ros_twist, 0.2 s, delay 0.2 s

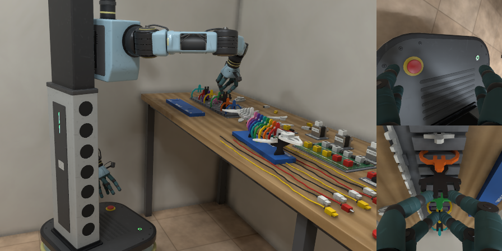R 561 -197 867, 15 41 -90, -94 34 0, 17, tips 19 -14 130, 19 19 131, -19 6 130, -19 -6 130. L 126 107 345, 19 -49 -85, -5 -87 49, 112, tips 19 66 131, 19 -66 131, -19 -66 131, -19 66 131. Base. Camera -768 -1312 1173, 68 68 -27, 72 -69 5

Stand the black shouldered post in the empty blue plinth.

right_twist: {linear: {x: -0.072, y: 0.167, z: 0.105}, angular: {x: 0.22, y: -0.12, z: -0.01}}
right_gripper: {position: 0.002}
right_thumb: {thumb_x: 0.000, thumb_y: 0.000, thumb_z: 0.000}
right_index: {index_x: 0.000, index_y: 0.000, index_z: 0.000}
right_middle: {middle_x: 0.000, middle_y: 0.000, middle_z: 0.000}
right_ring: {ring_x: 0.000, ring_y: 0.000, ring_z: 0.000}
left_twist: {linear: {x: 0.000, y: 0.000, z: 0.000}, angular: {x: 0.00, y: 0.00, z: 0.00}}
left_gripper: {position: 0.112}
left_thumb: {thumb_x: 0.000, thumb_y: 0.000, thumb_z: 0.000}
left_index: {index_x: 0.000, index_y: 0.000, index_z: 0.000}
left_middle: {middle_x: 0.000, middle_y: 0.000, middle_z: 0.000}
left_ring: {ring_x: 0.000, ring_y: 0.000, ring_z: 0.000}
cmd_vel: {linear: {x: 0.000, y: 0.000}, angular: {z: 0.00}}
